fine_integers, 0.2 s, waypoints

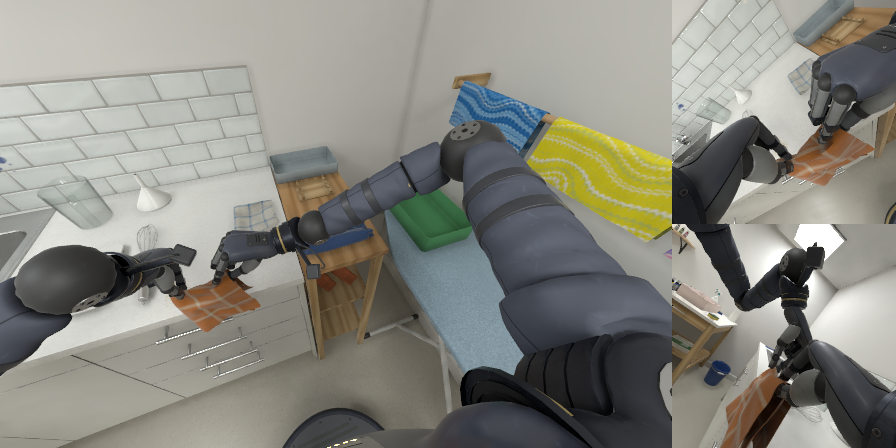R 449 108 1068, 0 71 -71, 1 71 71, 0, tips 15 38 125, 17 52 126, 7 45 63, -10 43 56, -22 42 51. L 452 182 1069, -4 0 -100, -100 0 4, 0, tips 13 -37 125, 17 -52 126, 6 -45 63, -10 -43 56, -22 -42 51. Base. Head -20 46. Camera 126 -27 1494, 66 -24 -72, -34 -94 0
44894,10775,106819,174,29033,11991,0,1455,3794,12537,1656,5238,12590,668,4491,6275,-1007,4305,5596,-2175,4180,5102,45212,18196,106917,21970,-22057,-354,0,1258,-3716,12528,1651,-5187,12575,642,-4487,6297,-1026,-4317,5588,-2200,-4188,5080,0,0,0,-3503,7975

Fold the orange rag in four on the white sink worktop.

44246,10708,106406,163,29018,12002,30,1749,6538,11378,2140,2653,11387,670,4461,6336,-1015,4271,5591,-2138,4179,5100,44583,18226,106802,21944,-22028,-481,0,1792,-6427,11460,2114,-2746,11455,643,-4460,6308,-1066,-4289,5552,-2159,-4182,5076,3,0,0,-3505,7974
